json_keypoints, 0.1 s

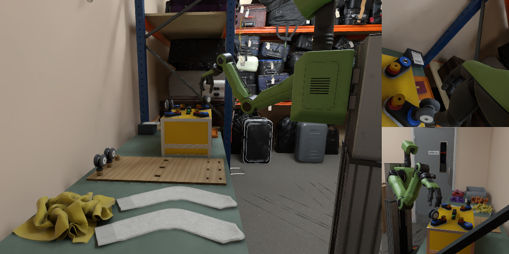R 643 -346 319, 15 -19 -97, 93 -31 21, 47, tips 15 16 124, 24 77 125, 6 77 125, -10 41 66. Base. Camera 52 975 391, 46 -86 -20, -88 -47 0
{"arm": {"points": [624.5, -322.5, 435.3, 611.7, -335.2, 312.1, 673.4, -356.0, 325.8], "thumb": [14.8, 15.9, 124.2], "index": [23.6, 77.5, 125.1], "middle": [6.3, 77.4, 125.2], "ring": [-9.7, 40.5, 65.8]}, "base": [0.0, 0.0, 0.000]}

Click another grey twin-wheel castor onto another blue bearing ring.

{"arm": {"points": [625.9, -323.6, 446.3, 611.0, -335.2, 322.7, 676.1, -357.3, 336.9], "thumb": [14.8, 13.9, 124.3], "index": [23.6, 79.5, 125.1], "middle": [6.3, 79.4, 125.2], "ring": [-9.8, 40.5, 65.3]}}
